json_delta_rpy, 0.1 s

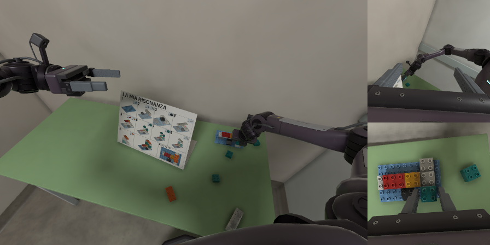R 521 -452 45, 34 -20 -92, -51 -86 0, 40. L 536 69 517, -21 -98 -7, -94 18 30, 110. Base. Head -16 48. Camera 132 -23 751, 64 -18 -75, -28 -96 0

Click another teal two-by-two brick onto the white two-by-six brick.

{"right": {"position": {"x": -0.3, "y": 0.4, "z": 0.3}}}
